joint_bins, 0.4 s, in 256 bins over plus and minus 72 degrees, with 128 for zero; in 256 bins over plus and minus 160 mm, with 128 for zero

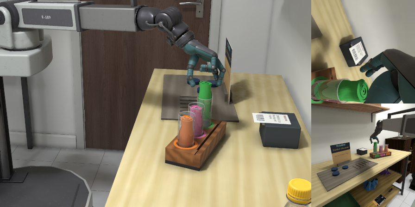R joints 33 96 217 9 -52 -52, 756 -433 191, 7 -44 -90, 99 13 1, 67, tips 15 6 122, 24 89 123, 7 88 123, -9 31 79, -18 32 70. Torso joints 609. Base. Camera 605 -1795 668, 0 93 -38, 100 1 2

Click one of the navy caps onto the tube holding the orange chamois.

128 129 129 128 127 128 184 128 128 128 128 128 128 128 128 128 128 128 128 128 128 128 128 128 128 128
